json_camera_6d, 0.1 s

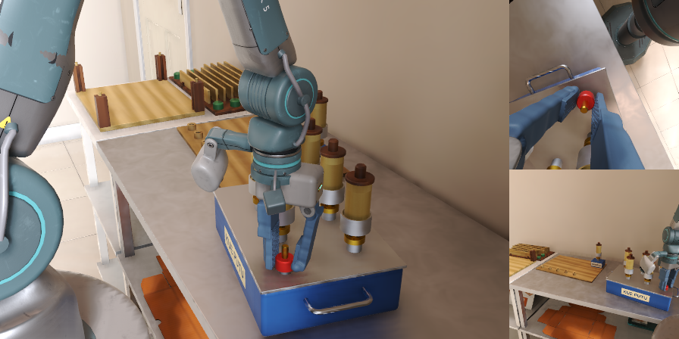R 31 127 813, 1 90 43, -93 -15 33, 26. Base. Camera 572, -1 -90 -43
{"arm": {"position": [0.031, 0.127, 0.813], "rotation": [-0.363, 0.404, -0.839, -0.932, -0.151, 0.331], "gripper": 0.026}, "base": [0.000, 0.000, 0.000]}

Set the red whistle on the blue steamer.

{"arm": {"position": [0.033, 0.126, 0.815], "rotation": [-0.531, 0.380, -0.757, -0.847, -0.224, 0.482], "gripper": 0.000}, "base": [0.000, 0.000, 0.000]}
